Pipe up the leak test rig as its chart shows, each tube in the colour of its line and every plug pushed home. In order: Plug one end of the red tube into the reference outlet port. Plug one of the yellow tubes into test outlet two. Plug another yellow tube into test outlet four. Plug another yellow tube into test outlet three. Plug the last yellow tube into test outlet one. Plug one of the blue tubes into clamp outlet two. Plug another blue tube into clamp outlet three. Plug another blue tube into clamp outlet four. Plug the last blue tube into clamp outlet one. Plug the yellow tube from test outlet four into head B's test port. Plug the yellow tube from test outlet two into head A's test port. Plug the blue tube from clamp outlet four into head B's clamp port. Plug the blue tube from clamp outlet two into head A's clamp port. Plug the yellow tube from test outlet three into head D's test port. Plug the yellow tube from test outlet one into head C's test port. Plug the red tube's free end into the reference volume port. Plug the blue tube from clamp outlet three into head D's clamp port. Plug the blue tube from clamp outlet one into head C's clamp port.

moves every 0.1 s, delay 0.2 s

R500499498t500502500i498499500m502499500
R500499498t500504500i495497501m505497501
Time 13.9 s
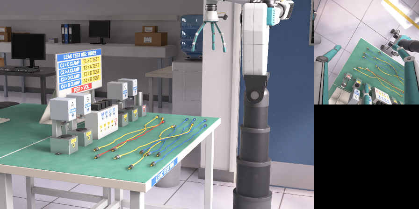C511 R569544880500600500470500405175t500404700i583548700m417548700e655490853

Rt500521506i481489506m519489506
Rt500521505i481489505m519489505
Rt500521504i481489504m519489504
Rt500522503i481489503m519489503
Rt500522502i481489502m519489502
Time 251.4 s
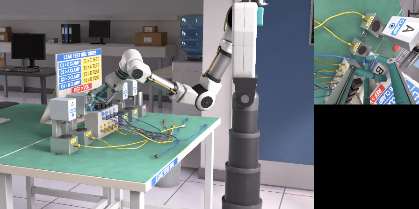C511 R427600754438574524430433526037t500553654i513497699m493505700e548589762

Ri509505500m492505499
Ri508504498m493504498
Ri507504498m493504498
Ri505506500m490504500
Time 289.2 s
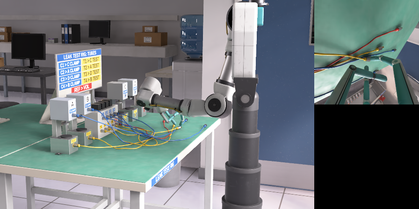C511 R522637825544574550549433556049t500553654i517510699m482510699e563594737

hold
hold
R501499499
hold
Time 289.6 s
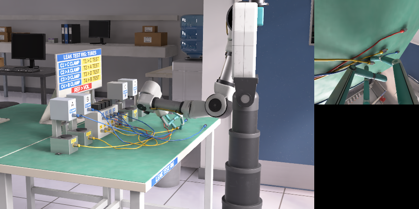C511 R522640825544575550549433556049t500553654i517510699m482510699e563594737

Ri492495499m508496499
hold
Ri492496499m508496499
Ri492495498m508495498
Ri491495498m509495498
Ri492496498m508496498
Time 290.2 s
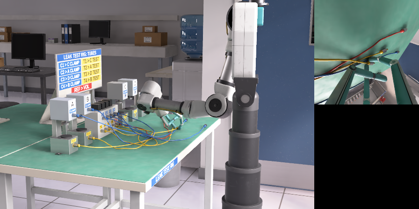C511 R522640825544575550549433556041t500553654i512507699m488507699e563594737

Ri493497498
hold
hold
hold
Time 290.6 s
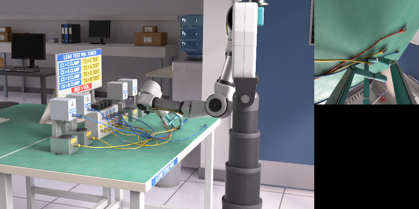C511 R522640825544575550549433556039t500553654i511506699m490506699e563594737

R501499499m506497498
R501498499
R501495499
R501493499
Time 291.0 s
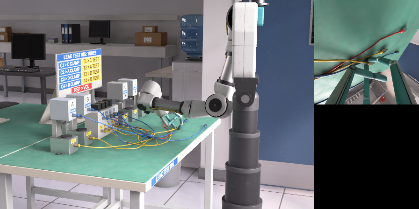C511 R522640825544575550549433556038t500553654i511506699m490505699e563594737

R500488499
R500483499
R500478499
R501476499
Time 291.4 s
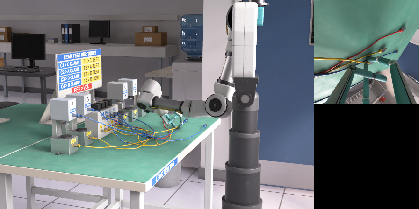C511 R522638825544575550549434556037t500553654i510504699m490503699e563594737

R501481499
R501488499500500499500
hold
hold
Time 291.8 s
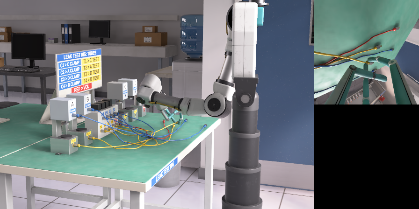C511 R522632825544575550549434556037t500553654i510504699m489503699e562594736

hold
hold
R497489504501494500500
R494480509501488500500
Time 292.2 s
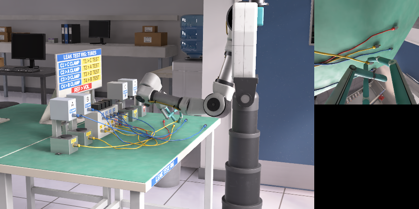C511 R522631825544574550549433556037t500553654i510504699m489503699e561594737

R491475515501482500500
R489477518501478500500e515506514
R487483520501476500500e519507516
R487487521501475500500e521507517
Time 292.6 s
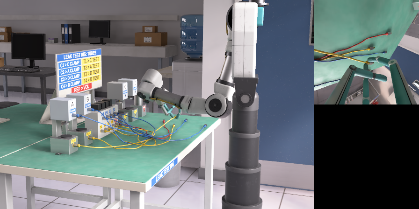C511 R519625829537574556540433562037t500553654i510504699m489503699e563594738

R487491520500475500500e522507517
R488494520501475500500
R488496520501475500500
R489497520501475500500
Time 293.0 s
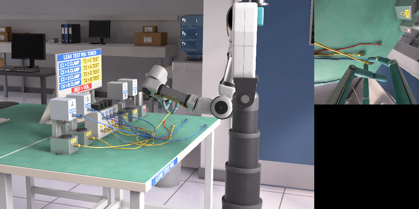C511 R513621836520574564522432571037t500553654i510504699m489503699e569597743

R489497520501475500500
R489498520501475500500
R489499520501475500500
R489498520501475500500
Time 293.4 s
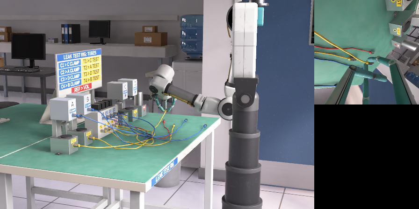C511 R508621844502573568501432573037t500553654i510504699m489503699e578599748

R490498520500475501500e531499531
R490498520500475501500e531497534
R490498521500475501500e531495536
R489498521501475501500e530493538
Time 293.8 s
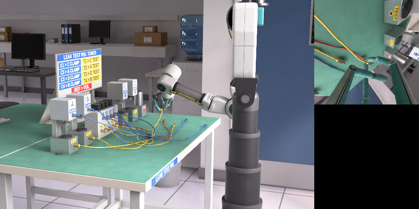C511 R503621850483573566480431570037t500553654i510504699m489503699e587599756

R489498521501475501500
R488498521500475501500
R488499522500475500500
R488499523500475501500
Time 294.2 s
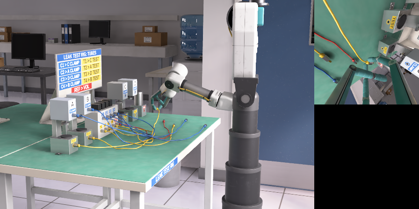C511 R498621857465572559462431561037t500553654i510504699m489503699e597597768

R488501524500475501500
R487503525500475501500
R487507524500475501500
R487513523500475501500
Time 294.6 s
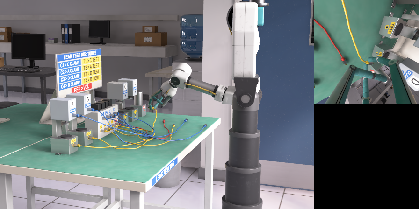C511 R493622864449572547446431548037t500553654i510504699m489503699e605592783

R486519521500475501500
R485523519500477501500
R484523515500484500500
R484519511
